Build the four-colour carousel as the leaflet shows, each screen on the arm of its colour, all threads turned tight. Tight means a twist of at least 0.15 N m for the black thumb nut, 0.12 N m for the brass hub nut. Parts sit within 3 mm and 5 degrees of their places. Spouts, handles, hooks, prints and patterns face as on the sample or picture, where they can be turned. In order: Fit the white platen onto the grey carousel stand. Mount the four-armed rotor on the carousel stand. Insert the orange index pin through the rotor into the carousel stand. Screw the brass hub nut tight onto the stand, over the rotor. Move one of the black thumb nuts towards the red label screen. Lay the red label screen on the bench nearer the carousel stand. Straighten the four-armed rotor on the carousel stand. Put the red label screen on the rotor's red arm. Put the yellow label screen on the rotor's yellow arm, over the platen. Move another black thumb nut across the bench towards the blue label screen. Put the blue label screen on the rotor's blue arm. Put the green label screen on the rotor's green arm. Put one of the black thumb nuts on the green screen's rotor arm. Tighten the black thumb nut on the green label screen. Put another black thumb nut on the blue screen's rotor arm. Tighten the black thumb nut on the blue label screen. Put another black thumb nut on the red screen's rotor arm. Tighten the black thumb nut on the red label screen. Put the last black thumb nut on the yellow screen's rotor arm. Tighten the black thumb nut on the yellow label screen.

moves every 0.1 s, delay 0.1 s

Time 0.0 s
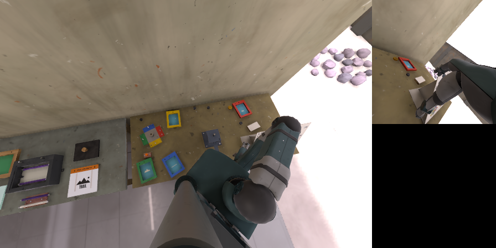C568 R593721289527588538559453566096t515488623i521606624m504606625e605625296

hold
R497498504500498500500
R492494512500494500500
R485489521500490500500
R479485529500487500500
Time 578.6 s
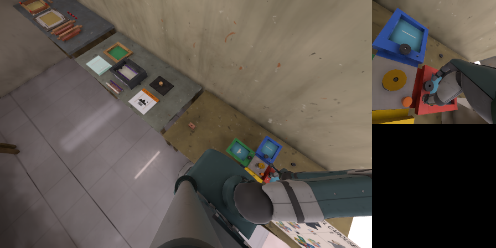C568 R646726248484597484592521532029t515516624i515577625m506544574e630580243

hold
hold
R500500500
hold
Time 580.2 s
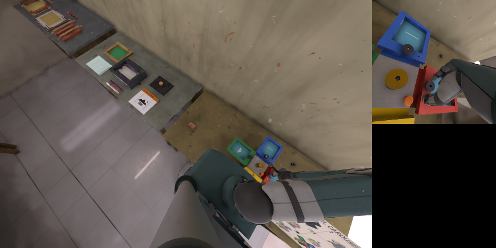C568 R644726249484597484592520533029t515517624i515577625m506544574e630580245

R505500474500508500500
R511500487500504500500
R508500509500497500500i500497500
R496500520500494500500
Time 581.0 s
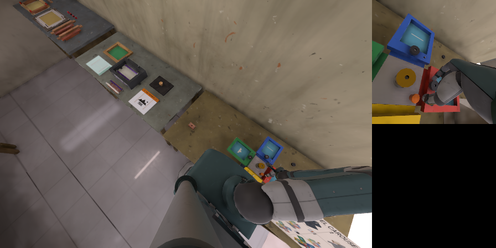C568 R642726248484597484592520533030t515516624i516578626m506544574e630580244

R508500510500497500500
R496500520500494500500
R486500514500495500500
R493500491500502500500
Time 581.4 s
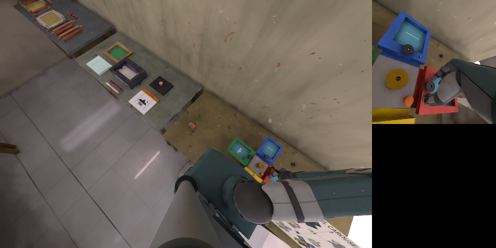C568 R644726249484597484592520533029t515516624i515577626m506544574e630580244

R505500474500508500500
R511500487500504500500
R508500510500497500500
R496500520500494500500
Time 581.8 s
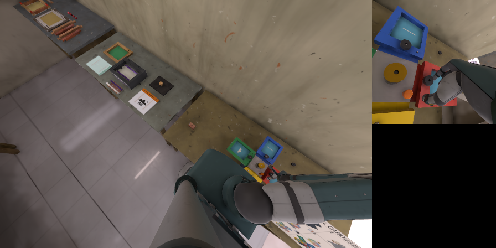C568 R644726245484598485594520529029t515516624i515578626m506544574e630580242

R486500514500496500500
R493500491500502500500
R505500474500508500500
R511500488500504500500
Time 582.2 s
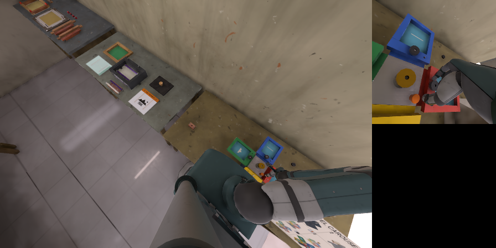C568 R642726248484597484592520533030t515516624i516578626m506544574e630580244

R508500510500497500500
R496500520500494500500
R486500514500496500500
R493500491500502500500
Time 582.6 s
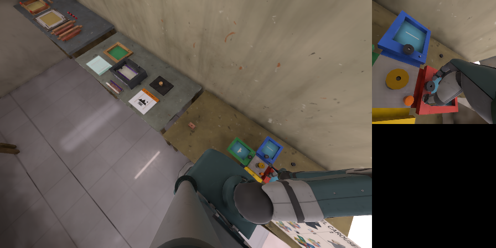C568 R644726249484597484592520533029t515516624i515577626m506544574e630580244

R506500474500508500500
R511500488500504500500
R508500510500497500500
R496500520500494500500
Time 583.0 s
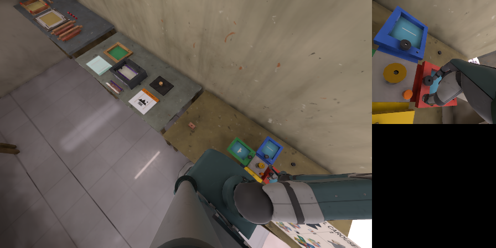C568 R644726246484598485594520529029t515516624i515578626m506544574e630580242

R486500514500495500500
R493500491500502500500
R505500474500508500500
R511500487500504500500
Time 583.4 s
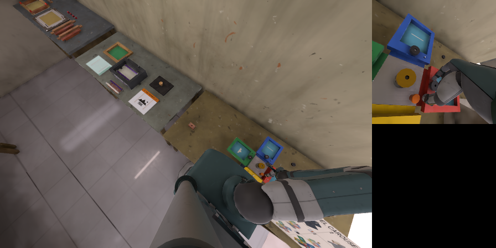C568 R642726247484598485593520531030t515516624i516580626m506544574e631580241

R508500510500497501500
R496500520500494500500
R486500514500496500500
R493500491500502500500
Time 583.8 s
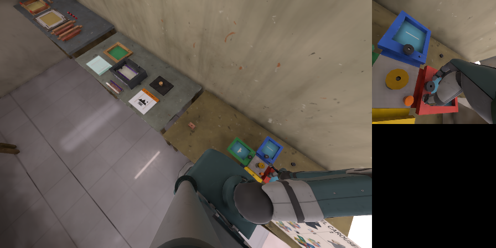C568 R644726249484597484592520533029t515516624i515577626m506544574e630580244

R506500475500508500500
R511500488500504500500
R508500509500497500500
R496499520500494500500
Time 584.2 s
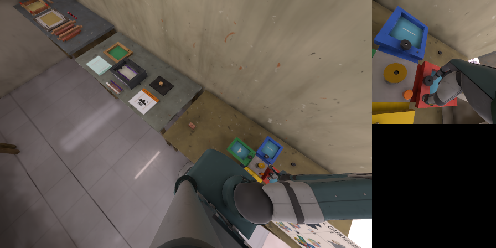C568 R644726246483598485594520529029t515516624i515578626m506544574e630580242

R486500514500496500500
R493500491500502500500
R505500474500508500500
R511500488500504500500
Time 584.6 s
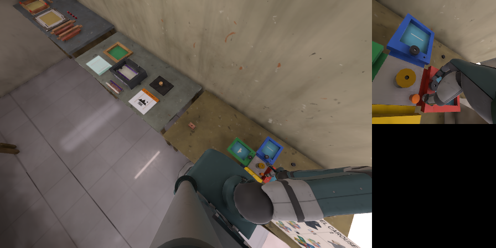C568 R642726248484597484592520533030t515516624i516578626m506544574e630580244

R508500510500497500500
R496500520500494500500
R486500514500495500500
R493500491500502500500
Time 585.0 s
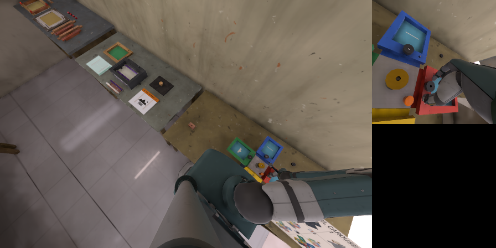C568 R644726249484597484592520533029t515516624i515577626m506544574e630580244

R505500474500508500500
R511500488500504500500
R510500509500498500500
R506500514500497500500
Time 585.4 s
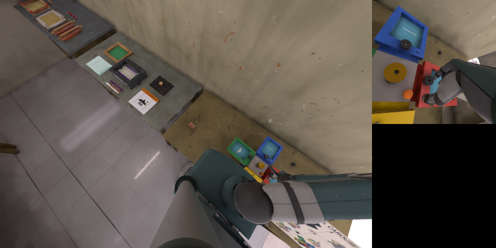C568 R644726246484598485594520529029t515516624i515578626m506544574e630580242

hold
hold
hold
hold
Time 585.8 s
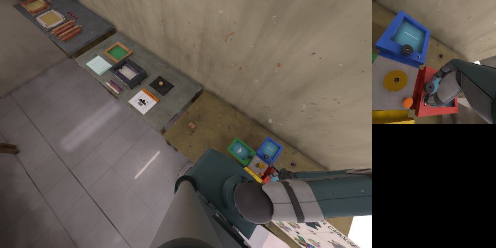C568 R646726248484598485593520532029t515516624i515577626m506544574e630580244

hold
R490500506499497500500
R482500508499495500500
R491499492499501500500
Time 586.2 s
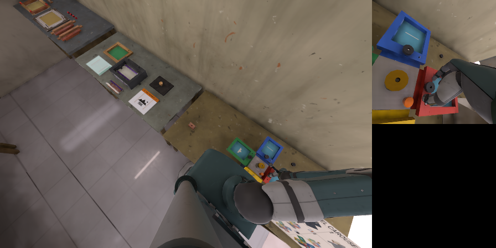C568 R644726249484597484592520533029t515516624i515577626m506544574e630580245

R506500476500507500500
R512500487500504500500
R509500508500498501500
R496500519500494500500
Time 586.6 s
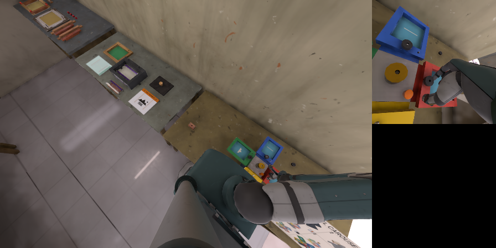C568 R644726247484597484593521531029t515516624i515577626m506544574e630580244

R485500515500495500500
R492500492500502500500
R506500474500508500500
R512500487500504500500i499499500
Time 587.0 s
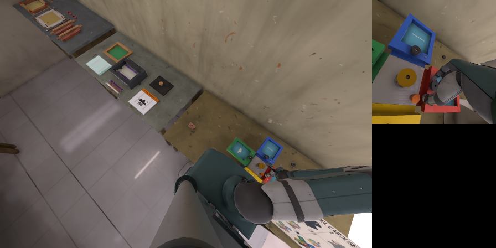C568 R642726248484597483592521534030t515516624i516578626m506544574e630580244

R509500510500498500500i499497500
R496500520500494500500
R485500514500495500500
R492500491500502500500
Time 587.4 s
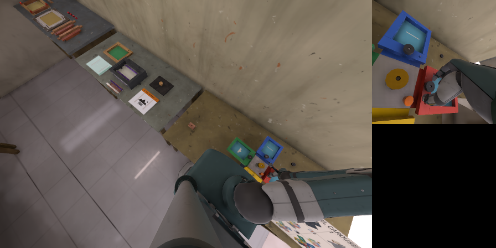C568 R644726249484597483592521534029t515516624i515577626m506544574e630580245

R506500474500508500500
R512500488500504500500
R509500510500497500500
R496500519500494500500
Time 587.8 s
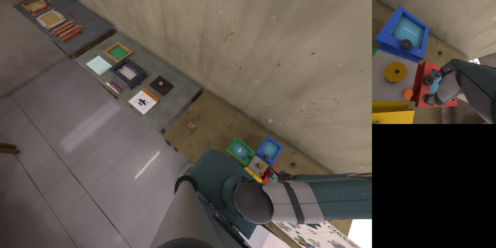C568 R644726246484597484593521530029t515516624i515578626m506544574e630580242

R485500513500496500500
R492500491500502500500
R505500475500508500500
R512500488500504501500
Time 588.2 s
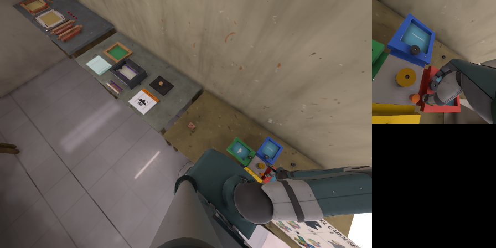C568 R642726248485597483592520534030t515516624i515579626m506544574e630580244

R509500510500497501500
R496500520500494500500
R484500514500496499500
R492500491500502500500
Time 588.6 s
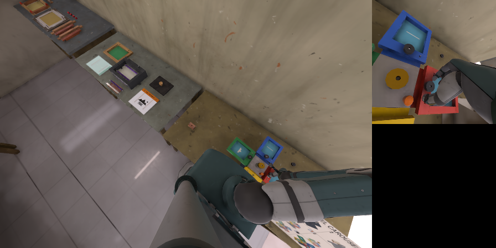C568 R644726249484597483592521534029t515516624i515578626m506544574e630580245

R506500474500508500500
R512500487500504500500
R508500510500497500500
R496500520500494500500
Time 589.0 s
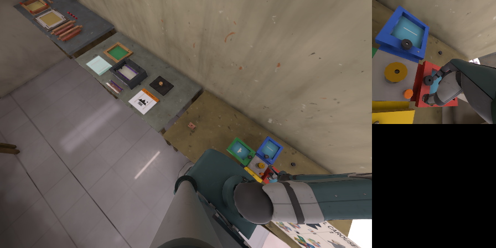C568 R644726246483597484593521530029t515516624i515578626m506544574e630580242

R485500514500496500500
R492500491500502500500
R506500474500508500500
R512500488500504500500
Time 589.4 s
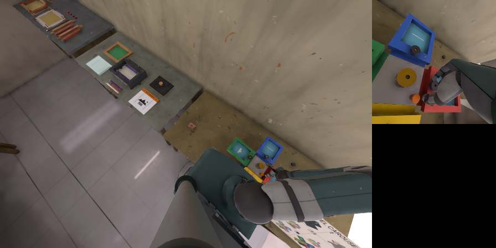C568 R642726247484597484592520532031t515516624i515580626m506544574e631580241

R509500510500497500500
R496500520500494500500
R485500514500495500500
R492500491500502500500
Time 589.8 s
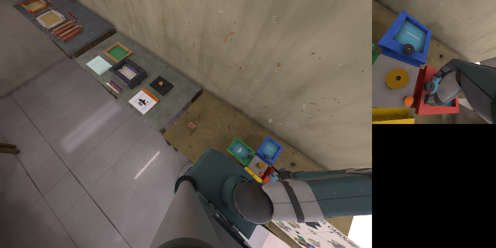C568 R644726249484597483592521534029t515516624i515578626m506544574e630580245

R506500474500508500500
R512500487500504500500
R509500510500497500500
R496500520500494500500
